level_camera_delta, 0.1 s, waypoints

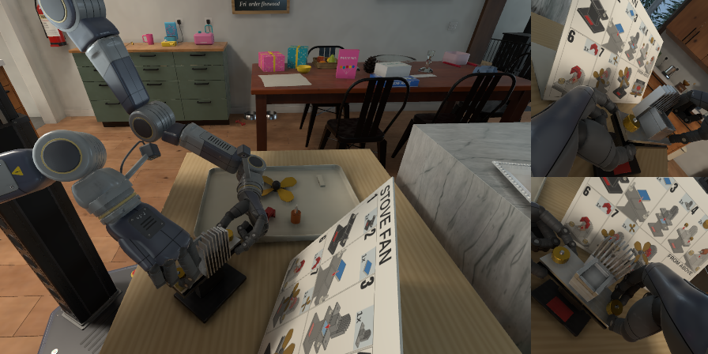R -150 384 287, 0 100 0, 91 0 -41, 20, tips 15 29 124, 23 65 125, 6 64 125, -9 40 65, -21 39 59. L -78 414 383, -60 17 -78, -79 0 61, 28, tips 16 -19 124, 16 -79 125, 7 -45 63, -10 -43 56, -22 -42 51. Base. Camera 497, 0 56 83, 100 1 0

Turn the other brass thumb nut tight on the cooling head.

R500500500500519500494t500505499i500497499m500498500r500500499l500500501 L501499500500501500485t505466489i503534490m500501501r500500500l500500500 B500500500
